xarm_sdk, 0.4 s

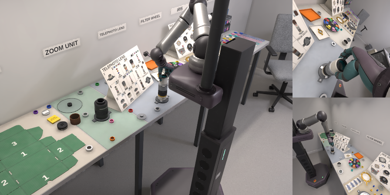R 395 -125 172, 1 0 -100, 7 -100 0, 46, tips 13 14 124, 24 75 125, 6 76 125, -10 43 56, -22 42 51. Base. Camera -538 1065 1056, 55 -61 -57, -73 -69 3
arm.set_servo_cartesian([394.7, -124.9, 172.4, -179.9, -0.5, 4.2])
arm.set_gripper_position(407)
arm.move_thumb(13.0, 14.4, 123.9)
arm.move_index(23.8, 75.3, 124.8)
arm.move_middle(5.6, 75.6, 124.7)
arm.move_ring(-9.9, 43.3, 55.8)
arm.move_little(-21.8, 42.0, 50.9)
base.move(0.0, 0.0, 0.0)

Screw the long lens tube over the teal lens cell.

arm.set_servo_cartesian([395.6, -124.9, 171.4, -180.1, -0.3, -55.5])
arm.set_gripper_position(277)
arm.move_thumb(19.8, 34.3, 120.9)
arm.move_index(23.3, 70.0, 124.0)
arm.move_middle(6.3, 70.0, 123.5)
arm.move_ring(-10.1, 43.5, 55.6)
arm.move_little(-21.4, 42.0, 50.8)
base.move(0.1, -0.2, 0.0)
